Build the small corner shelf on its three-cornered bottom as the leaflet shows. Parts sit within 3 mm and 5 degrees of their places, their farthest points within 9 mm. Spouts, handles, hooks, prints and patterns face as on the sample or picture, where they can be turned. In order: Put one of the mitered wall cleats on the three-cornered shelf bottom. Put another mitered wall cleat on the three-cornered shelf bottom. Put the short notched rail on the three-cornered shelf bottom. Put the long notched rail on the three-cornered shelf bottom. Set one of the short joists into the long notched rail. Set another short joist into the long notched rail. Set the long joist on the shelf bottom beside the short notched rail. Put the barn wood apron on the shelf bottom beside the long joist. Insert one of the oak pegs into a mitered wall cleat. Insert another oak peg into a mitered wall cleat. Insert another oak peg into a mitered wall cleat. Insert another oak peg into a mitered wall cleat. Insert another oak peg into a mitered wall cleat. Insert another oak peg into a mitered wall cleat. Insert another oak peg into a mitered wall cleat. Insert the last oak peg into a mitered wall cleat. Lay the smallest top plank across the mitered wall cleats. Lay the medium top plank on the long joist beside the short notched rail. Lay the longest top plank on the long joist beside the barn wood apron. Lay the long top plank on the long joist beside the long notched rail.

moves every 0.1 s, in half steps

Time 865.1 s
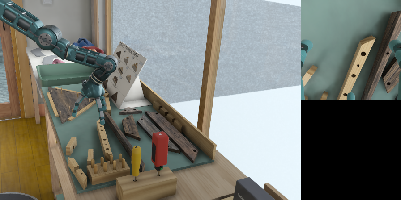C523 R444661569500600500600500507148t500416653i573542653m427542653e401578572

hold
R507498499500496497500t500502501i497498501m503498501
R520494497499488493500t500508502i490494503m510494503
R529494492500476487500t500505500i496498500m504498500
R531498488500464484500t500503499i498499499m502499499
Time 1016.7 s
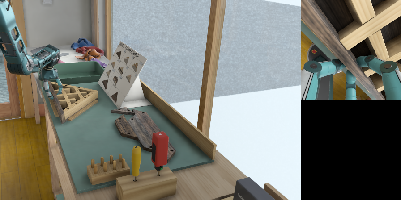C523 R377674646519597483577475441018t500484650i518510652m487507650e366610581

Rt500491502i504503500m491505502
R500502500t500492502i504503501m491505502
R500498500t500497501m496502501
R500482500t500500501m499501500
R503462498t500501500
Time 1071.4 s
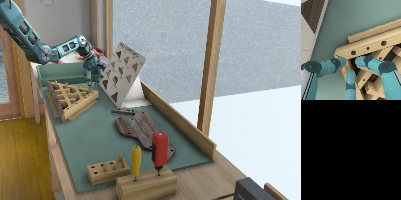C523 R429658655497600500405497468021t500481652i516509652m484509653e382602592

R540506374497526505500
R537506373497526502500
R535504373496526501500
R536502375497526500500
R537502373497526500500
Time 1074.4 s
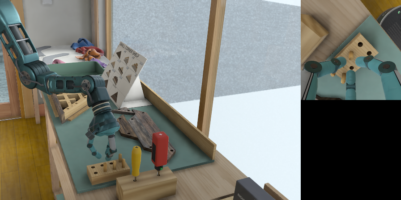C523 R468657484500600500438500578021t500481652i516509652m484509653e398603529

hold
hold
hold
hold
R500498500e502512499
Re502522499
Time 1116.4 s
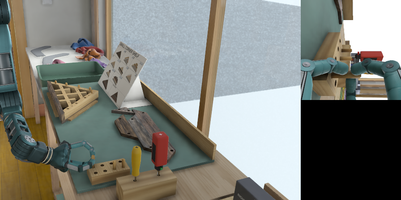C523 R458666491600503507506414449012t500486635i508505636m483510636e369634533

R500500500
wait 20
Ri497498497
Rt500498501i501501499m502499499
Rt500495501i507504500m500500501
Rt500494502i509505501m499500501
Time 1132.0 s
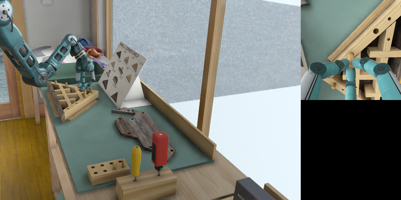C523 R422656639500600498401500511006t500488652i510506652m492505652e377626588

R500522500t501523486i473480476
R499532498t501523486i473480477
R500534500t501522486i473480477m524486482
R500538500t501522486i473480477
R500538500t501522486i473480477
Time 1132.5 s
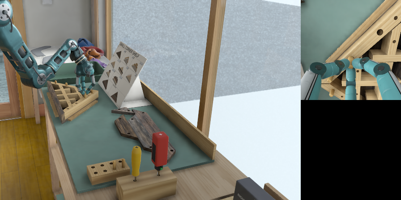C523 R421662639500600498401500511005t500489652i510506652m492505651e377627586

R499536498t501522486i473480477
R499534498t501522486i473480477
R499524498t501522486i473480477
Rt501522486i473480477
Rt501522487i473480477
Rt501522487i473480477
Rt501522487i473480477
R500504500t501522487i473480477
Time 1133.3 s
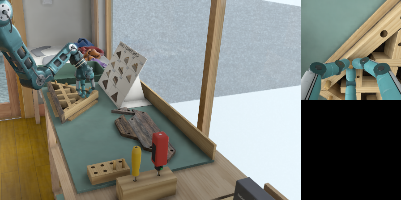C523 R421667639500600498401501511005t500489652i510506652m492505651e376627585

R500502500500500500500t501517491i479484484m518489488
R501500502t500506497i492494495m507496496
Rt500499500i501500500m499500500
hold
R502502499t500499500i501501500m499501500
Rt500498499i501501499m498501499
Rt500496499i503502499m497502499
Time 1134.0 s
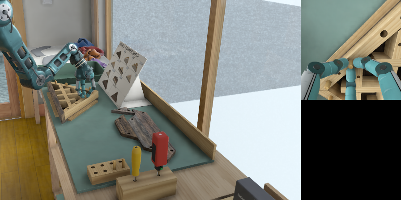C523 R422666639500600498401501511011t500485652i513507652m489506651e376628585

Rm497502500
Rt500499500i502501500
Rt500500501i502501501m497502501
R498496501t500499501i502501501m497502501
R498482501t500498501m497502501
R503466495
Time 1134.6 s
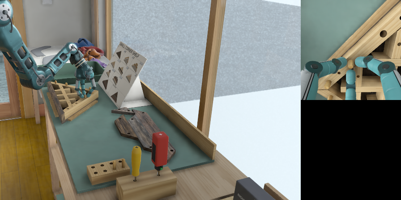C523 R421666639500600498401501511019t500483652i516509653m485509652e376627585

R518460468501506502500
R533466435500510503500t500499500
R545486403500514503500
R549502385500518503500
R547508376498520501500
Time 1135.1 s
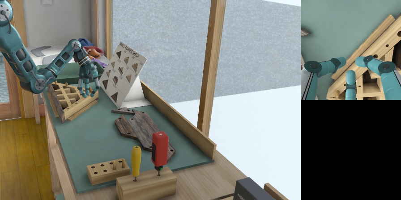C523 R430659621498600499402499521021t500481652i516509653m484509652e378630577

R548506377498520501500
R550502379498518501500
R552500379497518502500
R551498378497520500500
R551498378497520500500
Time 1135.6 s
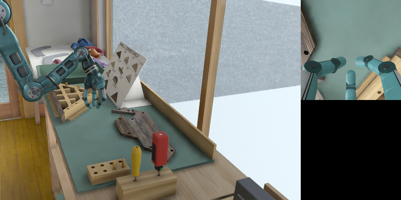C523 R442660589497600499407497537021t500481652i516509653m484509652e380633564

R547500379497520500500
R546500377497518500500
R544500376499518498500
R544498376499518498500
R544498376499520498500
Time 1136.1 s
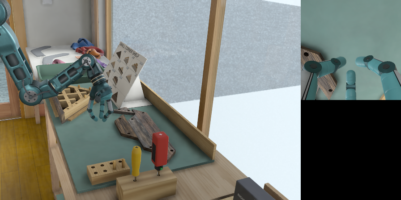C523 R454660557496600499415497552021t500481652i516509653m484509652e384633556

R544498376499518498500
R541498375499518498500
R541496375498518497500
R540496376498518497500
R540496376500518497500
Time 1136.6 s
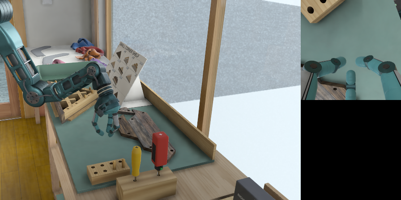C523 R465659525497600499425498566021t500481652i516509653m484509652e394629546

R539496375500518497500
R539496375499516496500
R533496384499516496500
R527496399500514497500
R520496425500510497500
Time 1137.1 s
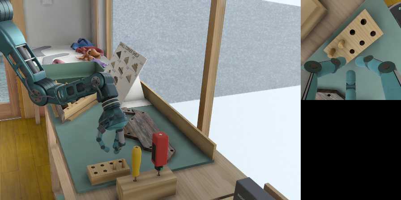C523 R474658495499600501435499576021t500481652i516509653m484509652e405621532

R515496448499508498500
R507498474499504498500
hold
hold
hold
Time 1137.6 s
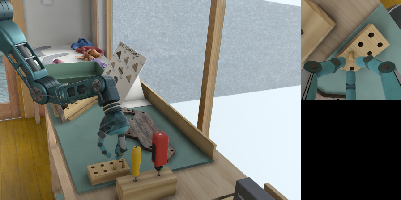C523 R476658488500600501437499578021t500481652i516509653m484509652e407618528

hold
R500500500
R500510500
R500526500
R498538501
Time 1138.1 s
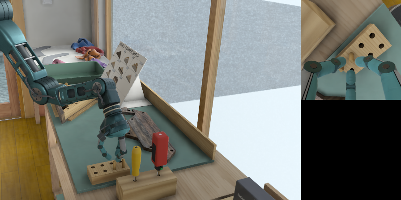C523 R476661488500600501437500578021t500481652i516509653m484509652e407618528

R498536501
R500526500
R500512500
hold
hold
Rt500505500i495497500m504498500
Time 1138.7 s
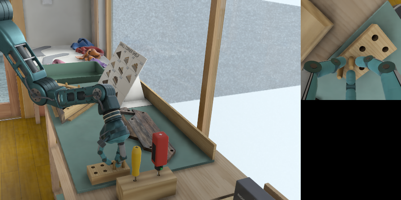C523 R476666488500600500437500578021t500481652i516509653m484509652e406619529

hold
Rt500505500m504497500
Rt500505500i495497500m505497500
Rt500505500i495497500
Rt500503500i497498500m502499500
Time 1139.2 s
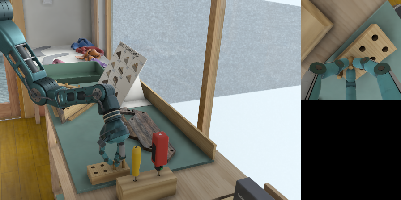C523 R476666488500600500437500578009t500487653i511506654m488507653e406619529

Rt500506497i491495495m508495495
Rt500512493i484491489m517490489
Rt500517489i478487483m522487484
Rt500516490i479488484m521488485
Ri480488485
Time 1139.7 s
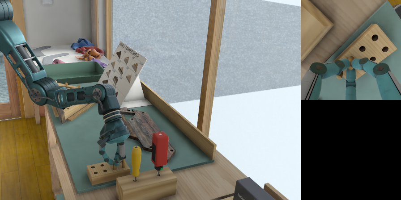C523 R476666488500600500437500578006t500489652i509505652m490506652e406619529

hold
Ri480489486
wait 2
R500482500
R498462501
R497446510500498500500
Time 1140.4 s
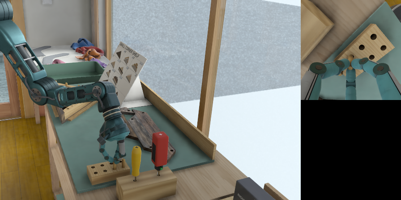C523 R476662488500600500437500578006t500488652i508505651m490506652e406619529

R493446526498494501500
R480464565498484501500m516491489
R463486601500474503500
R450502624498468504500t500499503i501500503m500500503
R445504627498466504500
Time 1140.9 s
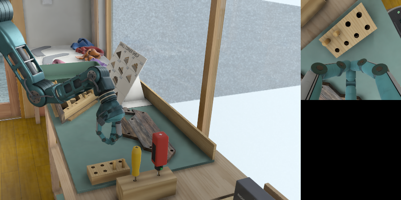C523 R469655506499600499426500567000t500492650i506503650m493504651e399625537

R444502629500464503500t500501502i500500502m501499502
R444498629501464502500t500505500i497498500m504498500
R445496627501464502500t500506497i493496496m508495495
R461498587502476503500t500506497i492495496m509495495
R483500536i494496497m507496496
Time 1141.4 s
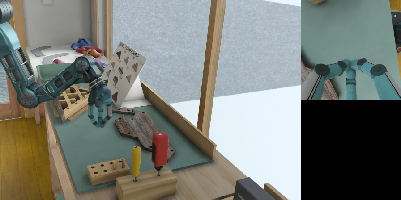C523 R456654536499600497410500543000t500492653i506504653m493504653e385632549

Rt500505498
hold
R502500496500500500500
R506500485500504500500
R514502469500510500500
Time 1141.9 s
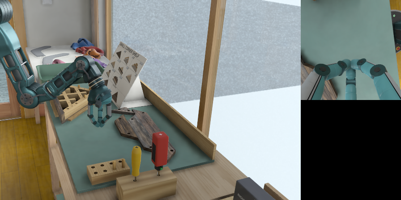C523 R456654536498600498410499543000t500492653i506504653m493504653e386632549

R527504443500516500500
R536506420499522498500t500504498i495497497m506497497
R544508401500526497500t500500498i499500498m501499498
R547508389500530497500t500493499i506504499m494503499
R548508383500530497500t500489499i511506499m490506499
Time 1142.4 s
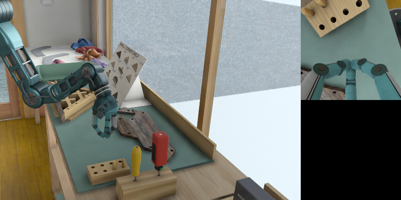C523 R465656515498600499420499560002t500490652i507504652m492505653e395628541

R546506387500530497500t500490500i510506500
R540506396500528497500
R536504410499524498500i502501501
R526504433499516498500
R516502456499510498500
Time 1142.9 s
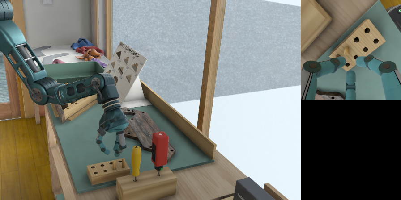C523 R475658490499600500435499576023t500480652i517510653m483510652e406619529

R507500479499506498500
hold
hold
hold
R501512502
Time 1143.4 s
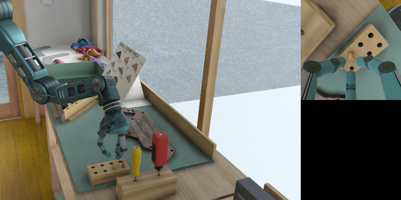C523 R476657487500600500437500578022t500480652i516509653m483510652e407618528

R501524502
R498532501
R498532501
R498528501
R498522501
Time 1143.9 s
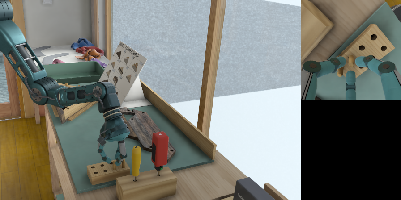C523 R476665488500600500437500578022t500480652i516509653m483510652e406619529

hold
R500504500
hold
Rt500504500i495497500m504498500
hold
Rt500504500m504498500
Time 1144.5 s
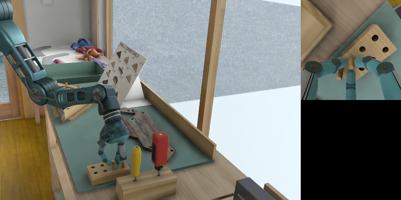C523 R476666488500600500437500578017t500483652i514508653m485509652e406619529

Rt500504500i495497499m504498500
Rt500504500i495497499m504498500
Rt500504500i495497500m504498500
Rt500501499i499499499m502499499
Rt500506496i491495494m509495494
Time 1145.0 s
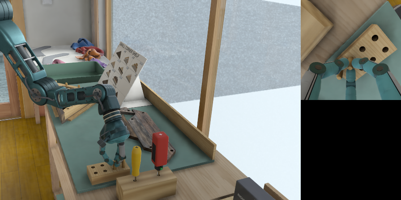C523 R476666488500600500437500578009t500486653i510506653m488507653e406619529

Rt500513493i483490488m517490489
Rt500517491i479488485m521488486
Rt500516492
hold
hold
R501486502t500513493i482490488m518489488
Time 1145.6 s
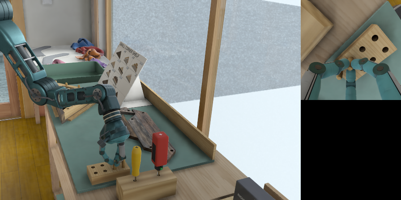C523 R476666488500600500437500578006t500488652i508505652m490506652e406619529

R501472502i484491489m517490489
R500462500t500512494i485491490m516491490
R498460504t500511494
R491460525500494500500i486492491m515491491
R485464552500486500500
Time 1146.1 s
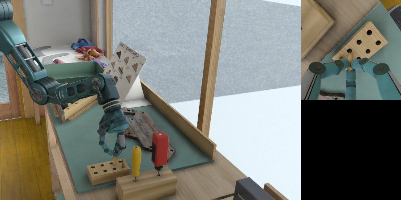C523 R475656491500600500435500576006t500488652i508505652m489506652e406619529

R469480586500478503500m514491491
R457496610498472504500
R447506623498468504500t500510495
R444504623500466503500i487492492
R444500623501466502500m514492492
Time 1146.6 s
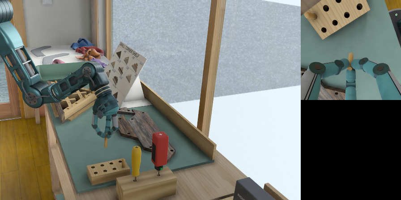C523 R463655520499600498418500557006t500488652i508505652m489506652e394628542

R446496625501466502500
R446494625502466503500
R446496625502466503500
R444496623501464502500
R442496623501464502500
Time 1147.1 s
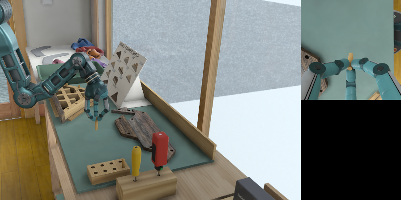C523 R449654551499600497404500529006t500488652i508505652m489506652e380634552

R440494621501464502500
R442494623504464502500
R442496623504464502500
R438498621504464502500
R436496619503464500500
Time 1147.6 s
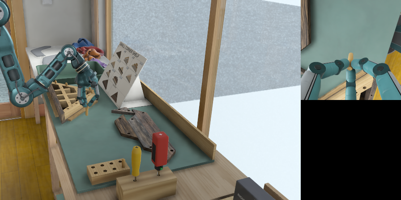C523 R433652582499600498400499497006t500488652i508505652m489506652e372635557

R438494621503464500500
R439490622503464500500
R442488623503464500500
R447490613503466500500
R450498598503470500500
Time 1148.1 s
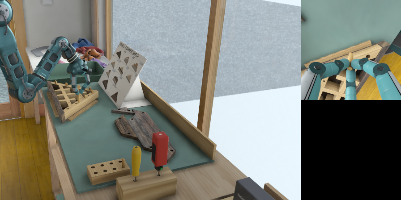C523 R418650612500600499406500467006t500488652i508505652m489506652e371634565

R462512568503480500500
R477522539503488500500
R490518516
hold
hold
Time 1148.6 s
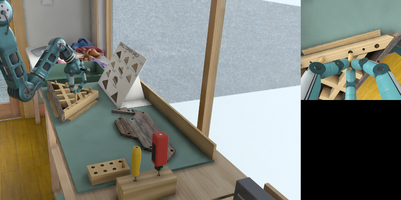C523 R414653619500600500409500460006t500488652i508505652m489506652e369634567

hold
R502506499506500501500
R503512498510500500500
R502516496
R502516499
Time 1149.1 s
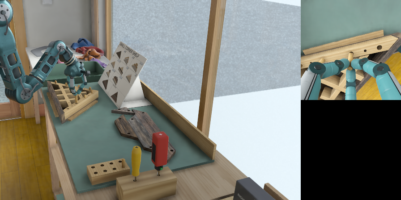C523 R414656619500600504409502460006t500488652i508505652m489506652e368635564

hold
R500504503
hold
hold
R500510497502500499500t500513493i484490489m516489489
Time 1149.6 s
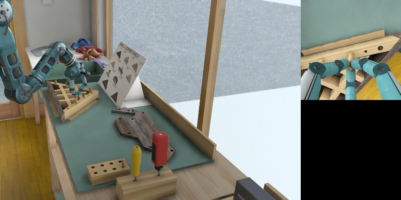C523 R414657619500600504409502460006t500488652i508505652m489506652e367635563

R500520497504500499500t500520488i476486481m525485481
R499530498t500521487i475485480m526484480
R499538498i475485480m526484480
R500540500m526484480
R500540500
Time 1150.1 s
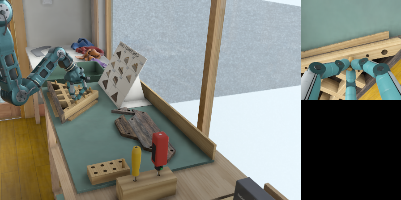C523 R414663619501600506409503460005t500488651i508504651m490506651e365636560

R499538498
R499534498
R499524498
hold
R500510500
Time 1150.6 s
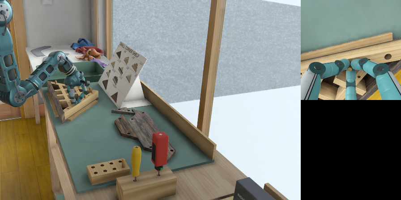C523 R414667619501600506409504460005t500488651i508504651m490506651e364636558

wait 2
R500504500
R501500502500500500500t500516491i481489487m520487486
Rt500506497i493496496m507495496
Rt500499500i501500500m499500500
R500500500t500499500
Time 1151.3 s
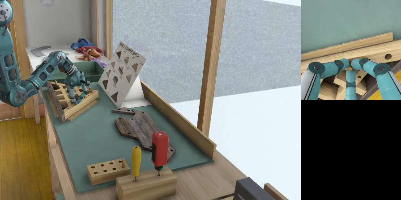C523 R414667619501600506409504460009t500487652i509505652m488507652e364636558

Rt500498500i501501500m499501500
Rt500498500i501501500m499501500
Rt500498499i502501499m498501499
hold
Rt500500499
Rt500500501i503502501m499501501
R500496500t500498501i504503501m498501501
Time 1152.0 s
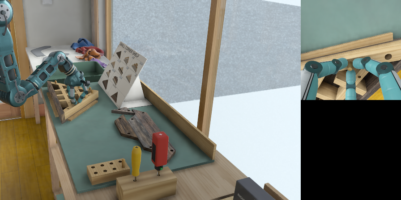C523 R414667619501600506409504460014t500484651i512507651m486508651e364636558

R500482500t500497501m498501501
R505466496500502500500t500497501i503502501m498501501
R520460471498510501500
R541464442498518501500
R556482412497526502500
